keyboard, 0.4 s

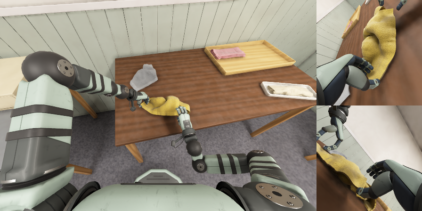R 112 569 337, -16 57 81, -11 -82 56, 47, tips 13 10 104, 18 69 105, 3 69 105, -11 70 102. L -91 596 422, 0 100 0, -78 0 -62, 28, tips 13 -19 105, 17 -59 105, 3 -60 106, -10 -60 102. Base. Head 0 55. Camera 622, 0 82 57, 100 0 0

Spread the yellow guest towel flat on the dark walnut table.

R> a3 f7 w16 L> f6 q1
